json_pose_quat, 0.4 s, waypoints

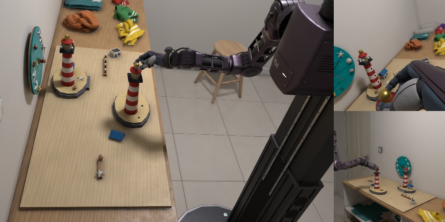R 489 -353 275, 83 17 -53, 20 -98 0, 11, tips 12 22 105, 13 56 106, 5 36 62, -8 34 55, -18 33 49. Base. Camera 669 784 1032, -22 -74 -64, -98 14 17
{"arm": {"position": [0.489, -0.353, 0.275], "rotation": [0.049, -0.870, -0.086, -0.483], "gripper": 0.011, "thumb": [0.012, 0.022, 0.105], "index": [0.013, 0.056, 0.106], "middle": [0.005, 0.036, 0.062], "ring": [-0.008, 0.034, 0.055], "little": [-0.018, 0.033, 0.049]}, "base": [0.000, 0.000, 0.000]}

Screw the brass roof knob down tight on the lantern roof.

{"arm": {"position": [0.490, -0.352, 0.276], "rotation": [0.047, -0.870, -0.082, -0.483], "gripper": 0.000, "thumb": [0.015, 0.043, 0.098], "index": [0.016, 0.035, 0.098], "middle": [0.005, 0.036, 0.059], "ring": [-0.008, 0.034, 0.052], "little": [-0.017, 0.033, 0.047]}}
